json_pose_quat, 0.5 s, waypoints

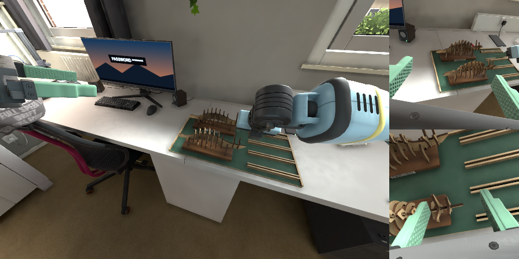R 575 -234 871, 54 -22 -81, -39 -92 -1, 70. L 519 210 1083, 66 -66 -37, -71 -70 0, 110. Base. Camera 238 -7 1182, 76 -6 -65, -8 -100 0
{"right": {"position": [0.575, -0.234, 0.871], "rotation": [0.058, 0.933, -0.190, 0.301], "gripper": 0.070}, "left": {"position": [0.519, 0.210, 1.083], "rotation": [0.215, 0.764, -0.319, 0.518], "gripper": 0.110}, "base": [0.000, 0.000, 0.000]}

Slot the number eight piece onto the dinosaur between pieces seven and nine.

{"right": {"position": [0.556, -0.276, 0.906], "rotation": [0.058, 0.933, -0.190, 0.300]}}
